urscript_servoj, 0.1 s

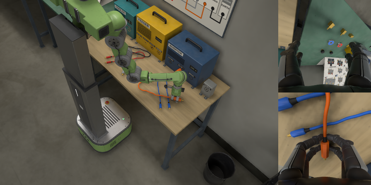R joints 52 14 -3 92 133 130 46, 337 -521 836, -1 0 -100, 81 58 0, 3, tips 19 -8 146, 18 11 146, -18 17 146, -18 -16 146. L joints 55 -40 80 67 152 94 33, 340 563 970, 27 39 -88, -47 85 23, 126, tips 18 74 147, 18 -74 147, -18 -74 147, -18 74 147. Torso joints 789. Base. Camera -579 -1094 2337, 41 43 -81, 74 -68 1
servoj([0.8989, 0.2393, -0.0461, 1.6059, 2.3193, 2.2666, 0.8007]) # right
rq_move(248) # right
set_thumb([0.019, -0.008, 0.146]) # right
set_index([0.018, 0.011, 0.146]) # right
set_middle([-0.018, 0.017, 0.146]) # right
set_ring([-0.018, -0.016, 0.146]) # right
servoj([0.9533, -0.7010, 1.3951, 1.1621, 2.6482, 1.6342, 0.5789]) # left
rq_move(0) # left
set_thumb([0.018, 0.074, 0.147]) # left
set_index([0.018, -0.074, 0.147]) # left
set_middle([-0.018, -0.074, 0.147]) # left
set_ring([-0.018, 0.074, 0.147]) # left
set_torso([0.789])
set_base([0.000, 0.000, 0.0000])

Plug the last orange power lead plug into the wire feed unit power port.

servoj([0.8988, 0.2392, -0.0463, 1.6069, 2.3191, 2.2667, 0.8004]) # right
rq_move(255) # right
set_thumb([0.019, 0.021, 0.126]) # right
set_index([0.018, -0.031, 0.116]) # right
set_middle([-0.018, -0.025, 0.119]) # right
set_ring([-0.018, 0.027, 0.117]) # right
set_base([0.000, 0.000, -0.0001])
